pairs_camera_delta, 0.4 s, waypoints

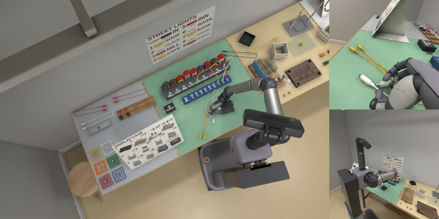R 357 40 1683, 14 80 58, -99 14 5, 11, tips 14 23 90, 14 56 91, 6 37 62, -8 34 56. Base. Camera 1687, -9 -27 -96

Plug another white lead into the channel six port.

position x=-18 y=+6 z=-2 rotation rx=+1.5 ry=-2.9 rz=-9.8 grip=-1 thumb thumb_x=+0 thumb_y=+0 thumb_z=+0 index index_x=+0 index_y=+0 index_z=+0 middle middle_x=+0 middle_y=+0 middle_z=+0 ring ring_x=+0 ring_y=+0 ring_z=+0 | base forward=+0 left=+0 turn_left=+0.0
